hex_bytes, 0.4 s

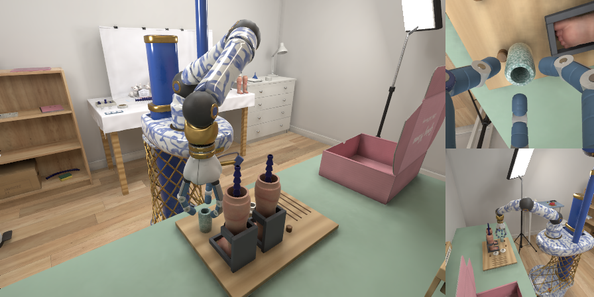R -44 378 481, 1 100 0, -19 0 -98, 45, tips 0 -30 146, 26 15 147, -26 15 147. Base. Camera 468, 0 41 91, 100 0 0

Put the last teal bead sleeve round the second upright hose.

80180689E800800800AF5800800800800800800800800800800800800
